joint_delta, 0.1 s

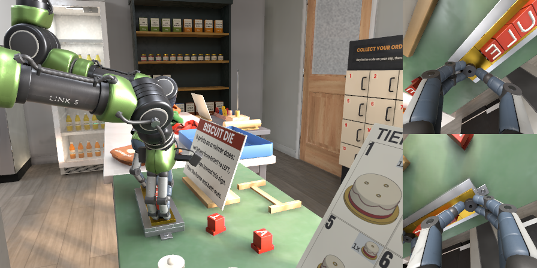R joints -29 -14 89 35 -52 119, 332 -24 45, -1 -2 -100, -27 -96 2, 15, tips 0 -17 146, 12 14 147, -12 17 147. L joints -4 -15 90 31 -100 51, 297 151 44, 1 0 -100, -66 -75 0, 16, tips 0 19 144, 12 -15 146, -12 -13 146. Torso joints 803. Base. Camera 344 -605 328, 12 97 -21, 99 -13 -2

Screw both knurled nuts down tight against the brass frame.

R438471522283655915486t500510497i500492497m500491497 L447536471391395306485t500494498i500509496m500508497 B500500500
